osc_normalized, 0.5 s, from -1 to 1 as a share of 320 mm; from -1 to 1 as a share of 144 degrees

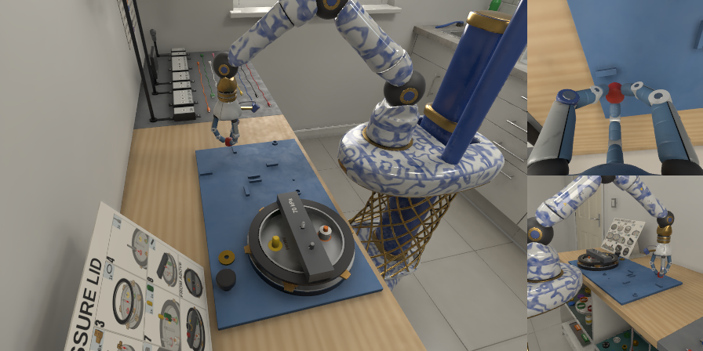R 564 -160 76, 1 0 -100, 64 77 1, 22, tips 0 -19 146, 16 9 146, -18 10 146. Base. Camera 675 701 639, -20 -74 -64, -97 25 3

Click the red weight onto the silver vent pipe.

[-0.082, 0.382, 0.094, 0.002, 0.001, -0.028, 0.89, 0.000, 0.000, 0.000, 0.000, 0.000, 0.000, 0.000, 0.000, 0.000, 0.000, 0.000, 0.000]
